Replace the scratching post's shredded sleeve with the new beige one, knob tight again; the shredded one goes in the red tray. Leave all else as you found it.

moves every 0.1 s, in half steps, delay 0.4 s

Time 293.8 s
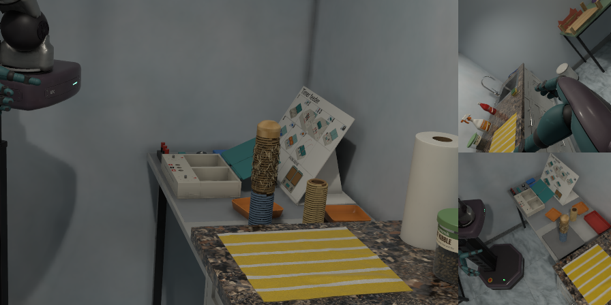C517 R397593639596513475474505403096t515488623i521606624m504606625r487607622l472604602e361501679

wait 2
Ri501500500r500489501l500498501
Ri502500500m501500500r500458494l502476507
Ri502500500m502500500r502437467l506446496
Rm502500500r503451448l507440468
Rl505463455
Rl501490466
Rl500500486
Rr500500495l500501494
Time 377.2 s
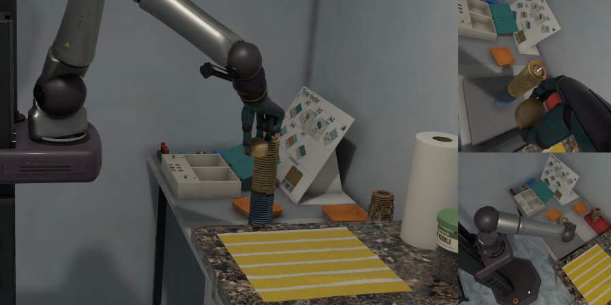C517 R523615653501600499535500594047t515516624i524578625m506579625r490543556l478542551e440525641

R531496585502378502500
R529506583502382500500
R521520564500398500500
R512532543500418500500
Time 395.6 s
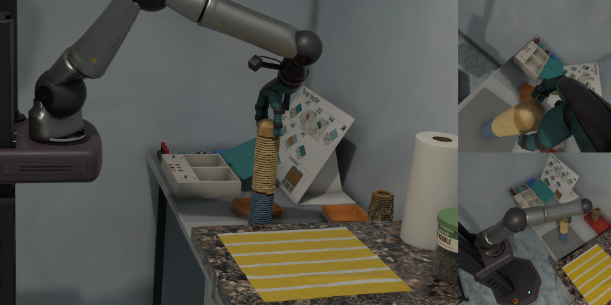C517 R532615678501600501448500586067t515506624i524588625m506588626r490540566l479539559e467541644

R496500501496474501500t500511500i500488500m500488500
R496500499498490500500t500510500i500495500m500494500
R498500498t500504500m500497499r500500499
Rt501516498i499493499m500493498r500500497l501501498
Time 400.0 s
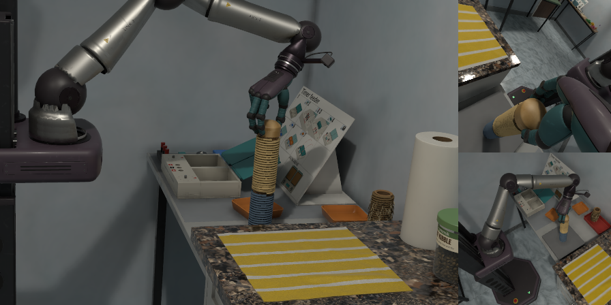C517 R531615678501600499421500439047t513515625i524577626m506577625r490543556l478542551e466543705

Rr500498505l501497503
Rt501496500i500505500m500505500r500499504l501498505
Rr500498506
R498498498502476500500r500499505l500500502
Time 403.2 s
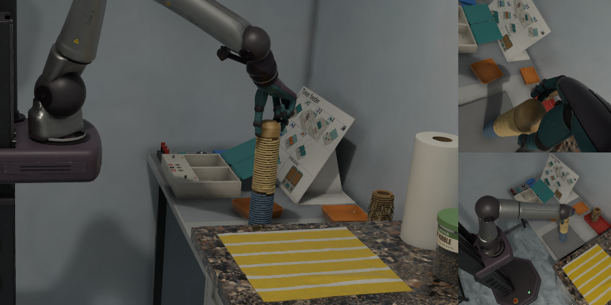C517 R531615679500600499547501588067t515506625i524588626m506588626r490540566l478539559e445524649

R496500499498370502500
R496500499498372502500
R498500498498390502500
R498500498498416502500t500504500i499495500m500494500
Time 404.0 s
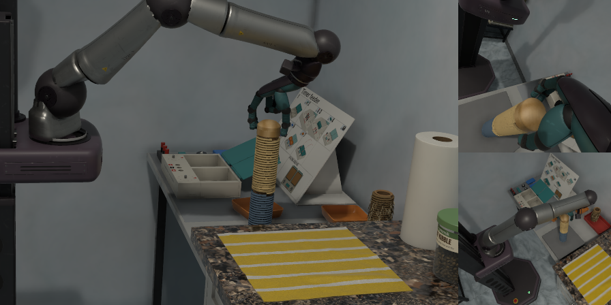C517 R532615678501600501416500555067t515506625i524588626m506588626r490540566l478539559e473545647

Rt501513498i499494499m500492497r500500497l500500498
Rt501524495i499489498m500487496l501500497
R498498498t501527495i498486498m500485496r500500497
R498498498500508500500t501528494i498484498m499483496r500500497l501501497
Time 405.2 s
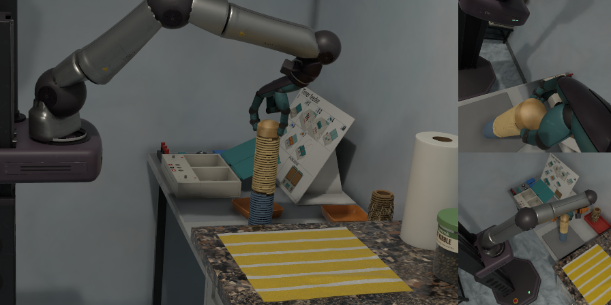C517 R531615679500600500434500575048t515515624i524578626m506578625r490540559l479540553e467541644

R498498498500632498500
R498498498500630498500
R498498498500620498500t500529493r500501499
R498498498500610498500
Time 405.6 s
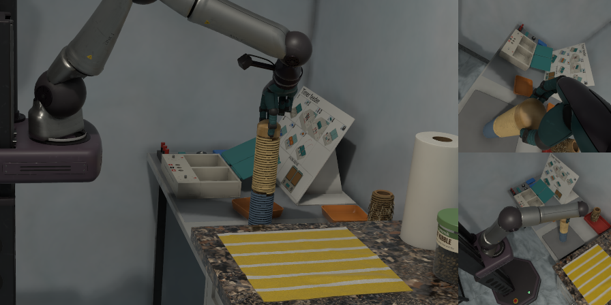C517 R531615679499600500499500600048t516515624i524578626m506578625r490541557l478541552e454531644

R498500498498598500500
R498498498498586500500
R498498498498574500500
R498500498500568500500
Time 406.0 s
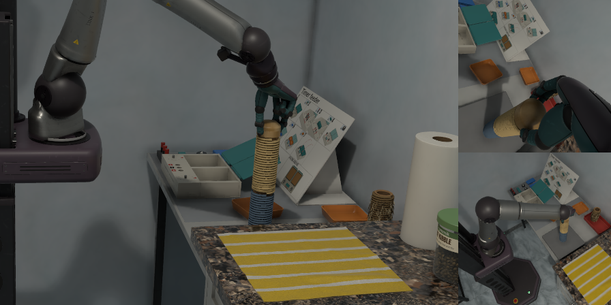C517 R531615679499600500577500564048t515515624i524578626m506578625r490542556l478542551e435519658

R498500498500566500500
R498498498500568500500
R498498498500568500500
R498498498498568500500
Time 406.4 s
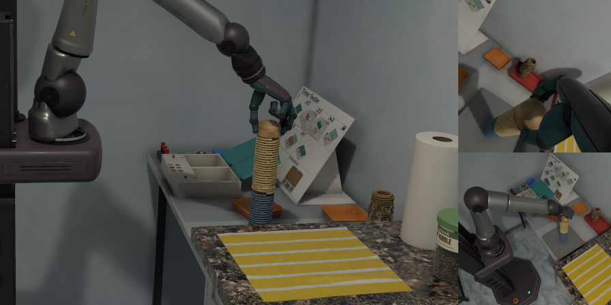C517 R531615678499600500597501523048t515515624i524578626m506578625r490543556l478542551e431517667

R498498498498578500500
R498498498498594500500
R498498498500610500500
R498498498500622500500
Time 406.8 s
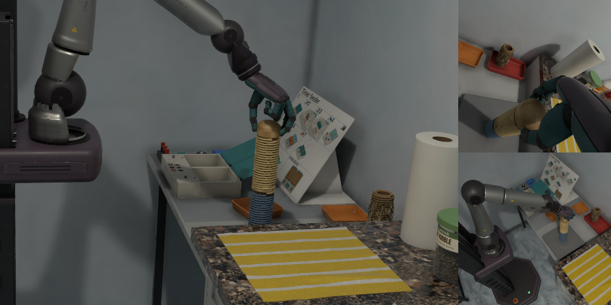C517 R531615678500600501597500477048t515515624i524578626m506578626r490543556l478542551e429516679

R498498498500628500500
R498498498500630500500
R498498498500632502500
R498498498500632502500
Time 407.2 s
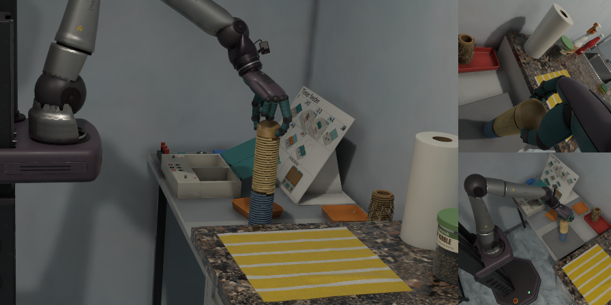C517 R531615678500600500575500434048t515515624i524578626m506578626r490543556l478542551e432519688

R498498498502632502500
R498498498502630500500
R498498498502622500500
R498498498502600502500
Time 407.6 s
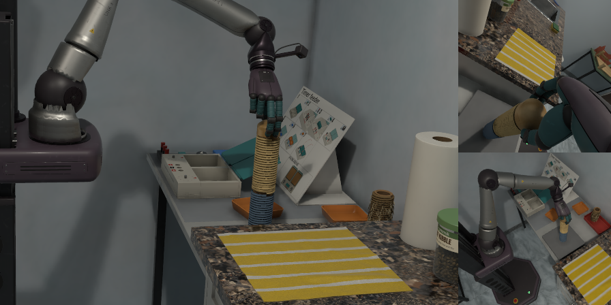C517 R531615678501600500506499400048t515515624i524577626m506578626r490543556l478542551e445528703

R498498498502574502500t501518497i499491498m501490497
R498498498502544500500t500503500i500498500m500498500
R498498498502522500500t500498500i500502500m500502500
Rt500497500i500504500m499504500
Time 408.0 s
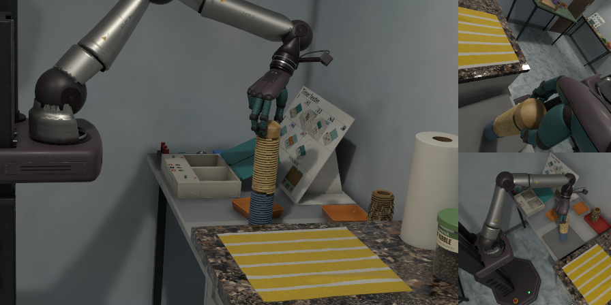C517 R531616678501600499426499432048t515515624i524578626m506578626r490543556l478542551e465543706

Rt500493500i500508500m500507500r500499501l500499501
Rt500491500i500509500m500508500r500497503l500500503
Rt500494500i500505500m501505500r500498506l501498505
Rt501499500l500499503
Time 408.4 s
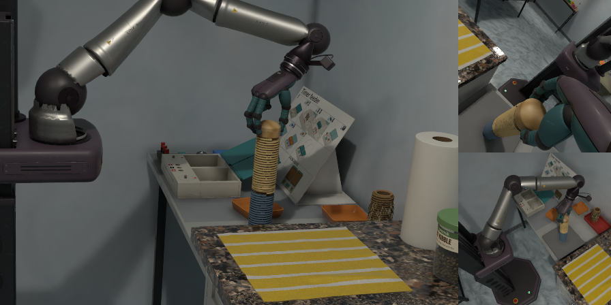C517 R531615678500600499411500454052t515513624i524580626m506580626r490543556l478542551e469546704

R498500498500484500500r500500503l501498504
R498500498500444500500r500500502l501499504
R498500498502402500500r500500502l501499503
R498498498500378500500r500500502l500500502
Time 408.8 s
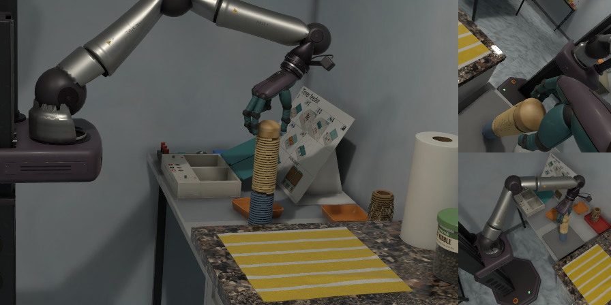C517 R531615679500600500411500454068t514505624i524588626m506587626r490540561l478540555e469546704

R498496498500370500500r500500502
R500498500500368498500r500500502
R500498498500366498500e401424457
R498498500500366498500
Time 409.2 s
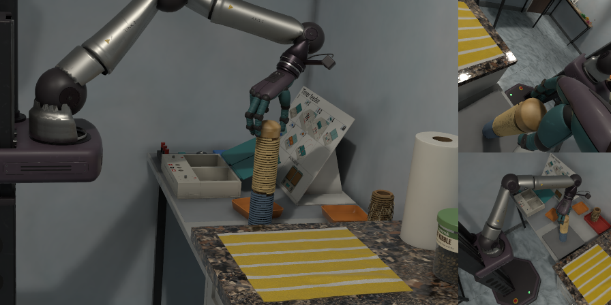C517 R531616678500600500427500432067t515506624i524588626m507587626r490540563l479539559e464542706

R498498500498366498500
R498500500498368498500
R498500500500374498500
R496498499500388500500
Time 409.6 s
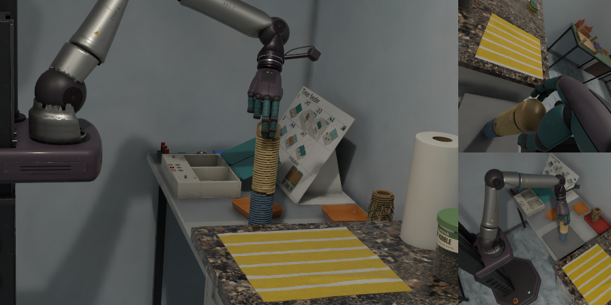C517 R532616678500600501498501400067t515506624i524588626m507587626r490540566l478539560e448529704

R496498499500400500500
R498498498502412498500
R500498498502422498500
R499496496502428498500
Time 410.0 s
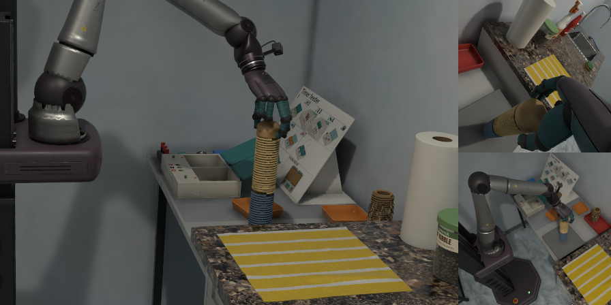C517 R532616679499600500577501436067t515506624i524588626m507587626r490540566l478539560e432518687

R499496496500432498500
R497498496502432498500
R497498496502430498500
R500498498502428500500
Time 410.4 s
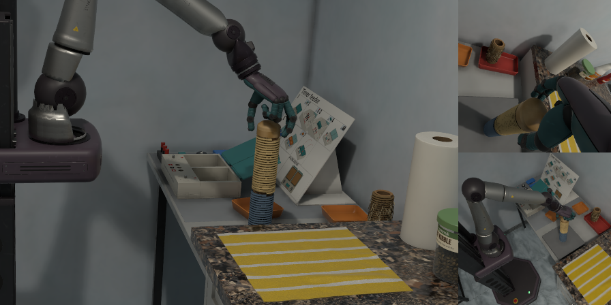C517 R531616679499600500599501484067t515506624i524588626m507587626r490540566l478539560e430516676

R500496498502424498500
R500496500502410500500
R500498498502390500500
R500498498502376500500
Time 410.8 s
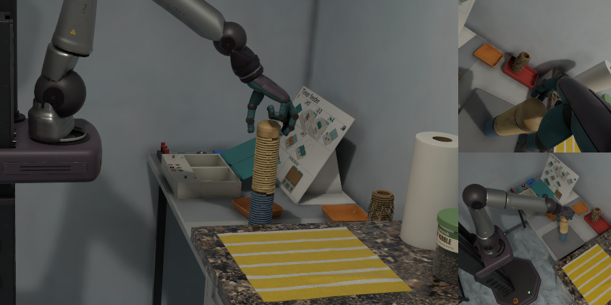C517 R531616678499600499597501526067t515506624i524588626m507587626r490540566l478539560e432517665

R500498498504370499500
R498498498504368501500
R498500498502368502500
R498500498500368502500
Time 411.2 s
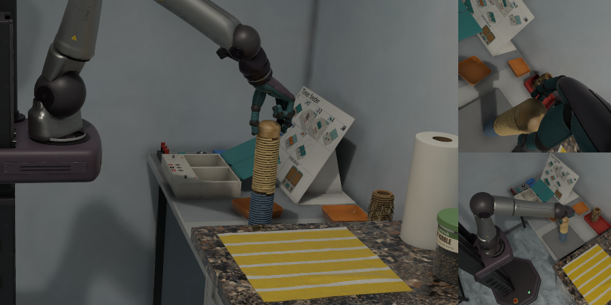C517 R531616679500600499566501575067t515506624i524588626m507587626r490540566l478539560e441522653

R498502498498370500500
R496502499498370502500
R496502499498370502500
R498500498498386502500
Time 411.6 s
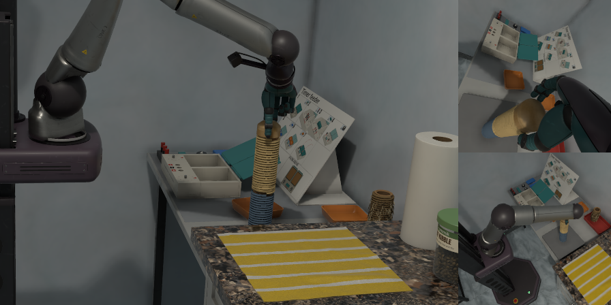C517 R532615679501600500492500600067t515506624i524588626m507588626r490540566l478539560e458534643

R498500500498410502500t500503500i500498500m500496500
R498500500496442503500t500512500i500489500m500488500
R496500501496468501500m500488500
R498500498498486500500t500511500i500489500m500493500
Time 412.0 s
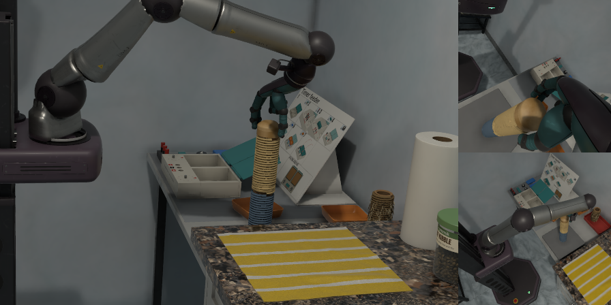C517 R532615678501600501423500564067t515506624i524588626m507588626r490540566l478539560e472545646

R498498498t500501500i499500500m500497499
Rt500513498i499495499m500493497r500501498l500500498
Rt501524495i499490498m499487496r500500497l501500497
Rt502528494i499487498m499485496r500500497
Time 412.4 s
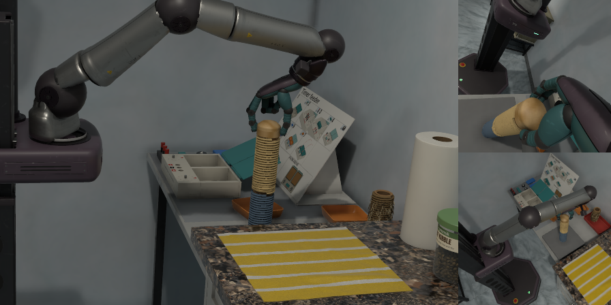C517 R532615678500600500406500534051t516514625i524579626m506579626r490540566l478539560e476548650

Rt502529493i499485497m500483495r500500497l501501497
Ri499484497m500482495r500500497
Rr500500497l500500498
R496498501r500500497l500500498
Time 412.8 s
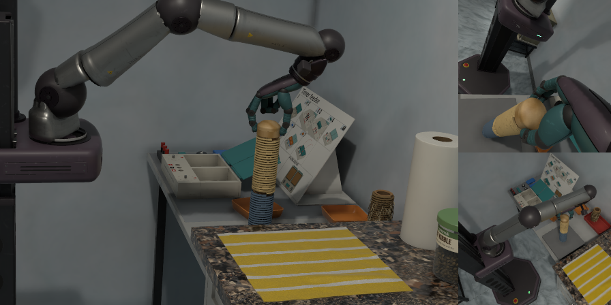C517 R532616678500600500406500533048t515515624i524579625m506579625r490540564l479539557e476548650

hold
Rt501529493i498485498r500501497l500501498
R498496500
hold
